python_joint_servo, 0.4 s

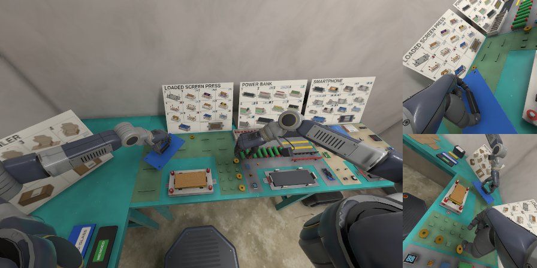R joints 71 82 -99 100 113 -61 -61, 413 -217 150, 0 1 -100, 17 99 1, 16, tips 15 26 124, 15 69 125, 6 44 74, -10 40 66, -21 39 59. L joints 51 80 -105 96 68 -40 16, 520 145 105, 0 0 -100, -80 60 -1, 36, tips 15 -11 124, 14 -80 125, 7 -45 63, -10 -41 57, -22 -42 51. Torso joints 610. Base. Camera 111 -7 666, 65 -5 -76, -8 -100 0
right.servo_j([1.242, 1.438, -1.721, 1.743, 1.978, -1.067, -1.063])
right.gripper.move(0.016)
right.move_thumb(0.015, 0.026, 0.124)
right.move_index(0.015, 0.069, 0.125)
right.move_middle(0.006, 0.044, 0.074)
right.move_ring(-0.010, 0.040, 0.066)
right.move_little(-0.021, 0.039, 0.059)
left.servo_j([0.897, 1.393, -1.837, 1.672, 1.182, -0.692, 0.283])
left.gripper.move(0.036)
left.move_thumb(0.015, -0.011, 0.124)
left.move_index(0.014, -0.080, 0.125)
left.move_middle(0.007, -0.045, 0.063)
left.move_ring(-0.010, -0.041, 0.057)
left.move_little(-0.022, -0.042, 0.051)
torso.move(0.610)
base.move(0.000, 0.000, 0.000)

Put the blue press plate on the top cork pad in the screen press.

right.gripper.move(0.015)
right.move_index(0.015, 0.068, 0.125)
right.move_middle(0.006, 0.044, 0.075)
left.servo_j([0.890, 1.399, -1.850, 1.766, 1.356, -0.686, -0.024])
left.gripper.move(0.021)
left.move_thumb(0.016, -0.035, 0.120)
left.move_index(0.017, -0.056, 0.120)
left.move_ring(-0.010, -0.042, 0.056)
left.move_little(-0.021, -0.042, 0.052)
